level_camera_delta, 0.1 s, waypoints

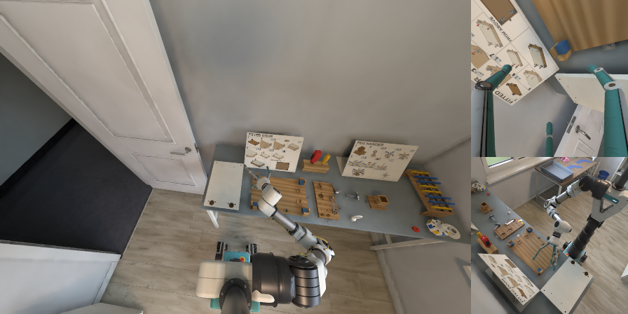R 133 967 533, -20 58 79, -92 18 -36, 175, tips 0 -96 200, 83 48 200, -83 48 200. Base. Camera 1985, 0 82 57, 100 0 0

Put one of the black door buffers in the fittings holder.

R500510470483497495500i500500500m500500500 B500500500
